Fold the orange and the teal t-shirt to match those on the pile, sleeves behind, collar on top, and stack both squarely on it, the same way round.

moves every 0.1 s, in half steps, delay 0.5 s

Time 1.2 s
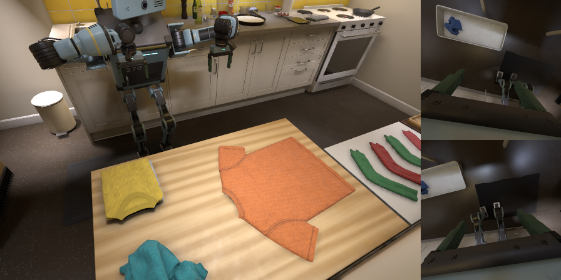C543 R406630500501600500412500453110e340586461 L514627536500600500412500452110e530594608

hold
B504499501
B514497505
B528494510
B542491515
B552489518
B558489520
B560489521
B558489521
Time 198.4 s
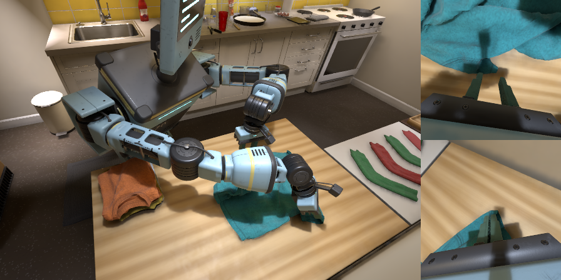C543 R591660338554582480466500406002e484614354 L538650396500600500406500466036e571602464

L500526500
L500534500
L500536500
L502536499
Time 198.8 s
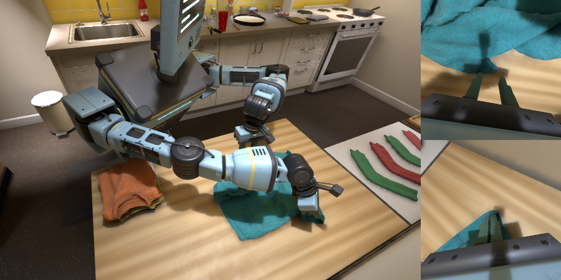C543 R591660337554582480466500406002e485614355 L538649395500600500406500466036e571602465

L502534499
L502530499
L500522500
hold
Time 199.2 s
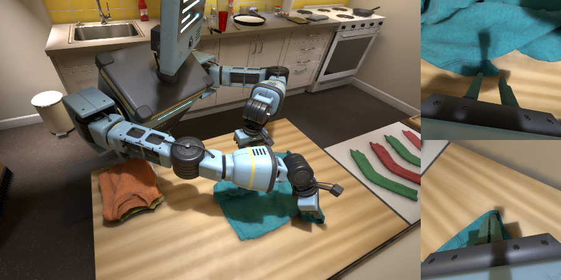C543 R591660337554582480466500406002e485614355 L538654395500600500406500466036e571605465

hold
L500504500
hold
L500504500501500502495
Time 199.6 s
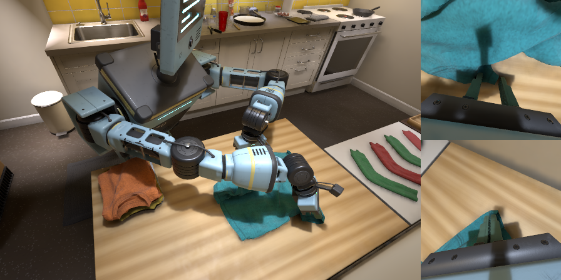C543 R591660337554582480466500406002e485614355 L539662395500600500406500466036e572609465

L503504501
L503504501501500502492
L503504501
L503504501500500500493
L503504501
L503504501501500502495
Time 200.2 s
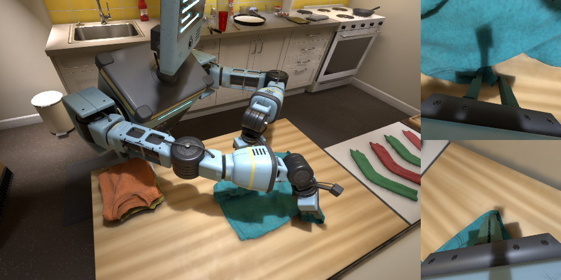C543 R591660337554582480466500406002e485614355 L539662395501600500406500466034e572609465

L503504501
L503504501501500502497
L505504503
L503504503500500500494
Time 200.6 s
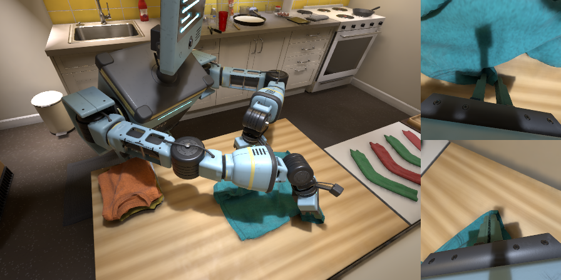C543 R591660337554582480466500406002e485614355 L540662395501600500406500466019e572609465

L503504503502500499494
L503504501
L503504501
L503504503
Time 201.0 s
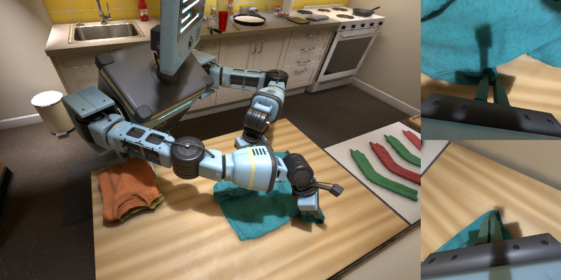C543 R591660337554582480466500406002e485614355 L540662396500600500406500466012e572610466

hold
hold
hold
L501492502500502500500
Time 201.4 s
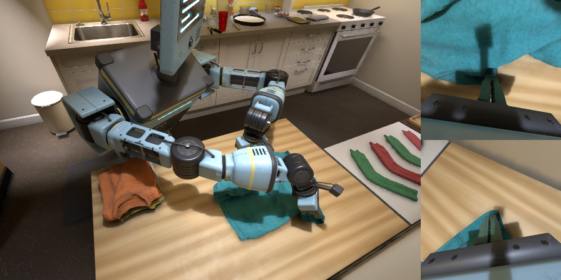C543 R591660337554582480466500406002e485614355 L541662396501600500406500466004e572610466

L500478506500504500500
L499466509500508500500
L499460509500508500500
L497458509501510502500e501474510
L497456511501512502500
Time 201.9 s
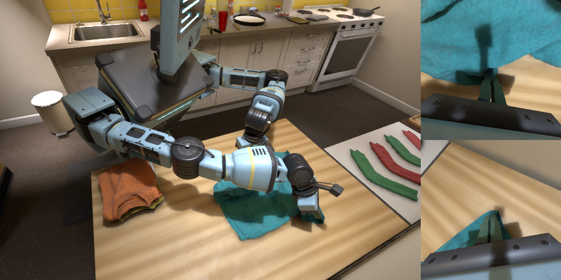C543 R591660337554582480466500406002e485614355 L541662396500600500406500466004e572610467

L498454513500514500500
L499452515500516500500
L499454517500520500500
L500456519502522499500
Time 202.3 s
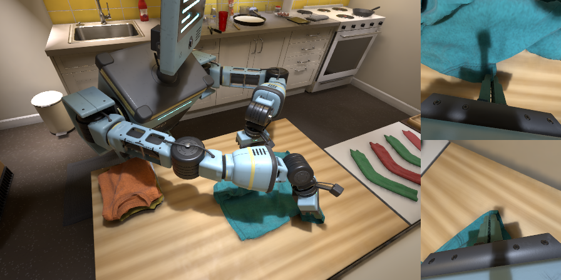C543 R591660337554582480466500406002e485614355 L541656398500600500404500470004e572607468

L500454521500522500500
L501454523500524500500
L501456523500526500500
L501458523500526500500e497478518
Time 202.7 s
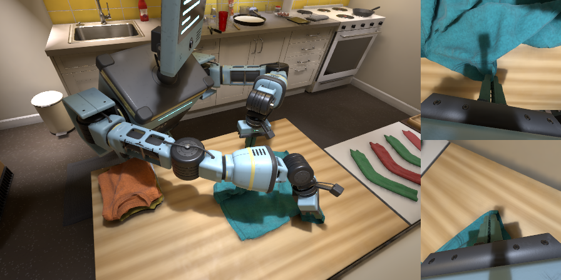C543 R591660337554582480466500406002e485614354 L540646401500600500402500480004e572602470

L501460523500528500500e498478520
L502462525502528499500e497474524
L502464525502526499500e495470525
L502466525500526500500e495476523
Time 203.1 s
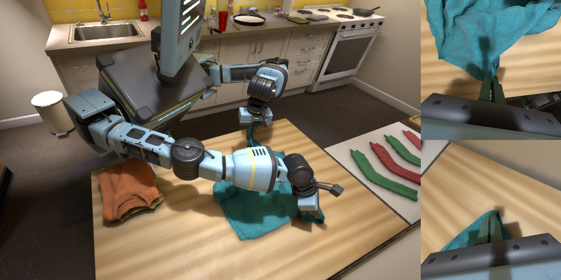C543 R591660337554582480466500406002e485614354 L540636405500600500400500497004e572598473

L502466525500526500500e497484522
L502470525500524500500e498492521
L501472523500522500500
L503474522502522499500
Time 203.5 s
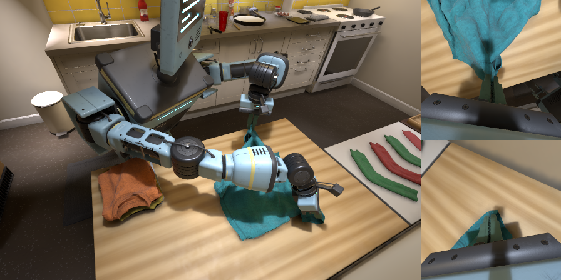C543 R591660338554582480466500406002e485614355 L541627410500600500402500518004e571593478

L502478520503522501500
L502480518501520502500
L501484516500516500500e498492520
L500486515500514500500e495486518
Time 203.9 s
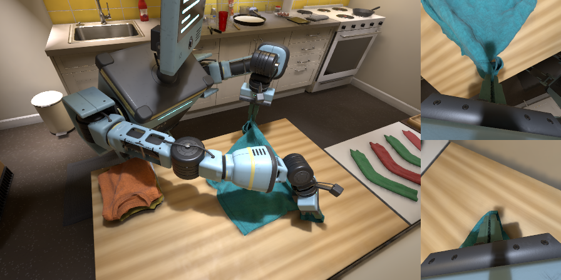C543 R591660338554582480466500406002e485614355 L541620416500600500407500536004e570589483

L501492508500508500500
hold
L500500500
hold
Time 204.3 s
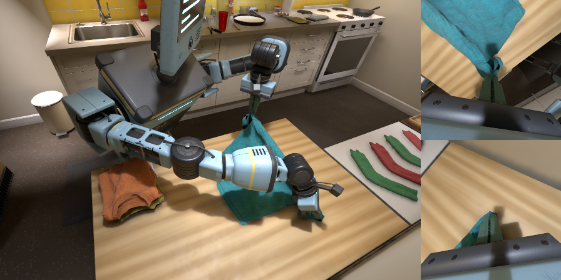C543 R591660338554582480466500406002e485614355 L541616420500600500414500550004e570589485

hold
hold
hold
hold
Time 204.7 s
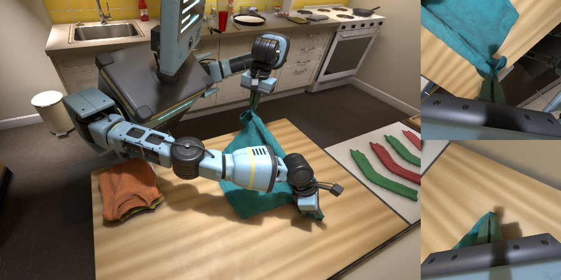C543 R591660338554582480466500406002e485614355 L542614422500600500417500556004e570587488

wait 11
L497510505500502500500
R498500501 L494520508
R496500499 L495530510500502500500
L493534511500502500500
R497502497 L493540511501504502500
R496502499 L491544511501504502500
